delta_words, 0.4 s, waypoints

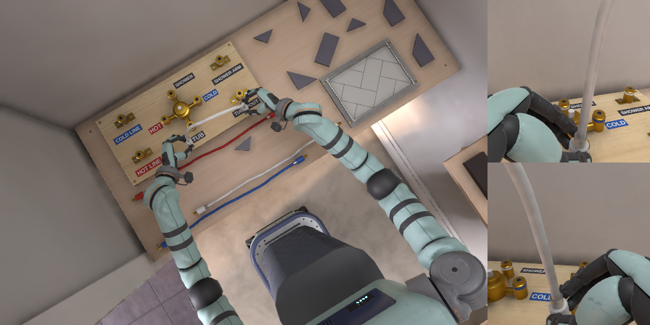R 7 1018 260, -71 69 -18, -31 -7 95, 13, tips 13 24 104, 17 50 106, 3 50 104. L -165 1018 153, 55 70 46, 60 5 -80, 13, tips 12 -24 104, 17 -49 106, 3 -49 105. Base. Camera 1147, 0 100 9, 100 0 0

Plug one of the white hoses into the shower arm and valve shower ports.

R left 2 down 3 away 2 tipnear 1 tipleft 2 close 13t503516495i500487495m500496498 L right 3 down 2 away 4 tipaway 2 tipright 2 close 13t502483495i499512496m500504498 B500500500
